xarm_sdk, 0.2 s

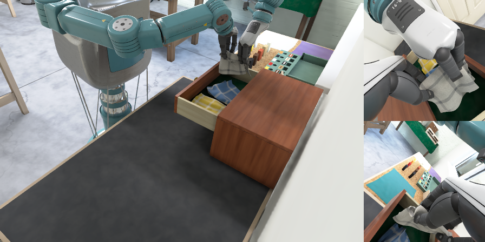R 531 152 246, 9 12 -99, -5 99 12, 3, tips 14 31 125, 19 49 125, 4 48 126. L 606 152 247, 5 12 -99, -3 99 12, 0, tips 16 -38 124, 21 -56 126, 4 -49 126. Base. Camera 926 -669 687, -43 61 -67, 78 62 6
right.set_servo_cartesian([531.3, 151.7, 245.7, 173.2, 5.5, -177.8])
right.set_gripper_position(26)
right.move_thumb(13.7, 30.9, 125.2)
right.move_index(19.0, 49.3, 125.2)
right.move_middle(3.6, 48.2, 126.0)
left.set_servo_cartesian([605.9, 152.3, 247.0, 172.9, 2.9, -178.6])
left.set_gripper_position(0)
left.move_thumb(15.6, -37.7, 124.5)
left.move_index(21.0, -56.2, 125.7)
left.move_middle(3.5, -49.0, 126.5)
base.move(0.0, 0.0, 0.0)

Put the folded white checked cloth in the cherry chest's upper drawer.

right.set_servo_cartesian([535.9, 157.3, 229.7, 172.1, 5.6, -178.4])
right.set_gripper_position(0)
right.move_thumb(17.0, 51.1, 119.0)
right.move_index(19.6, 37.4, 120.4)
right.move_middle(4.5, 41.3, 122.3)
left.set_servo_cartesian([610.2, 159.4, 233.1, 171.8, 3.1, -178.2])
left.move_thumb(17.1, -54.5, 118.6)
left.move_index(20.1, -44.6, 121.0)
left.move_middle(4.6, -41.2, 122.4)
